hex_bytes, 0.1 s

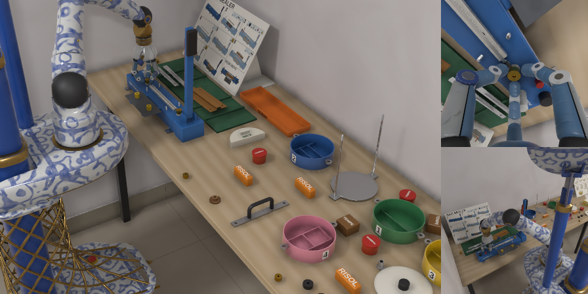R -282 1173 2109, 1 100 0, -82 0 57, 24, tips 0 -19 146, 17 10 146, -17 10 146. Base. Camera 1245, 0 58 82, 100 0 0

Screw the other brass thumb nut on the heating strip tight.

7FE803806801801810E398008268007E67F380081A7E6800800800800
